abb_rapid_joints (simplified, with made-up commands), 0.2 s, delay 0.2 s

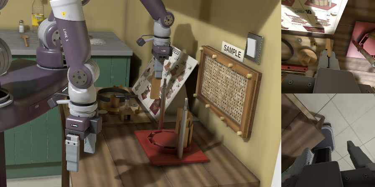R joints -7 3 44 118 0 16 7, 312 -159 142, 0 0 -100, 0 -100 0, 94. L joints 43 24 24 88 -2 44 -16, 363 475 206, -2 1 -100, 44 -90 -2, 7. Torso joints 752. Base. Camera 653 -962 624, -23 92 -33, 96 26 7
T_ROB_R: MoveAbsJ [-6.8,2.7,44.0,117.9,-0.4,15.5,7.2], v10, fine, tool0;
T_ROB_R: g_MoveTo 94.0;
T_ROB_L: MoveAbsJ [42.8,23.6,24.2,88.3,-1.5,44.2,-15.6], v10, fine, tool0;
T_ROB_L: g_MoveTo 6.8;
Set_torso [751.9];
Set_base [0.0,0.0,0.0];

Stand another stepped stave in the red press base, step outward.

T_ROB_R: MoveAbsJ [-6.7,2.6,44.0,117.9,-0.2,15.5,6.9], v10, fine, tool0;
T_ROB_L: MoveAbsJ [28.2,29.3,24.2,83.7,-0.4,42.8,-13.1], v400, fine, tool0;
T_ROB_L: g_MoveTo 0.0;
Set_base [0.2,-0.1,0.0];
